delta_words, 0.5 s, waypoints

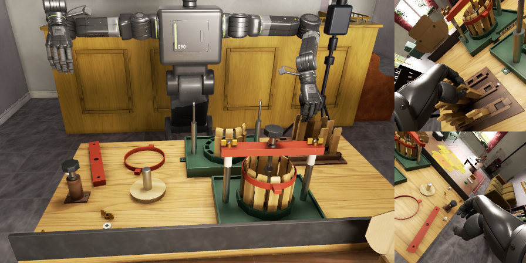R -436 297 1033, 0 100 0, 32 0 -95, 30, tips 15 24 124, 21 69 125, 4 69 125, -12 70 122, -28 72 109. L 429 522 1114, 0 100 0, -4 0 100, 4, tips 15 -36 124, 23 -56 125, 7 -54 125, -10 -40 60, -21 -40 55. Base. Camera 674, 0 46 89, 100 0 0

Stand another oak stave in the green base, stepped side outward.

R right 0 tipaway 0 open 1t500499500i500500500m500501500r500500500l500501500 L left 89 up 36 away 65 cw 27 close 4t501484495i499507497m499507497r500499497l500498497 B500500500
